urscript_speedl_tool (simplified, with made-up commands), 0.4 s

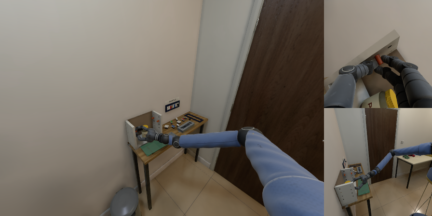R -216 571 751, -93 3 37, 21 -78 59, 0, tips 0 -10 175, 15 16 179, -15 0 173. Base. Camera 731, 0 42 91, 100 0 0

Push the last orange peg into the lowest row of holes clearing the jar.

speedl(in_tool([0.006, -0.005, 0.004, 0.00, 0.00, 0.00]), a=5)
rq_move(255)
set_thumb([0.000, -0.001, 0.002])
set_index([0.000, -0.004, -0.003])
set_middle([0.000, 0.000, 0.000])
set_base([0.000, 0.000, 0.000])
